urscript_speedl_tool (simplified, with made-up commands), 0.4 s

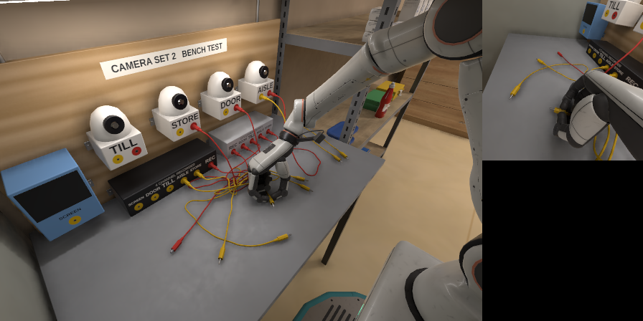R 89 547 478, 9 92 -39, -98 0 -22, 0, tips 25 51 154, 28 77 156, 9 62 101, -14 57 90, -30 56 81. Base. Camera 1344, 0 63 78, 100 0 0

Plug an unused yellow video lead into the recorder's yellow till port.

speedl(in_tool([0.000, 0.000, 0.000, 0.00, 0.00, 0.00]), a=5)
rq_move(254)
set_thumb([0.001, 0.005, -0.005])
set_index([0.002, -0.005, -0.005])
set_middle([0.000, 0.000, -0.014])
set_ring([0.000, 0.002, -0.013])
set_little([0.001, 0.004, -0.011])
set_base([0.000, 0.000, 0.000])
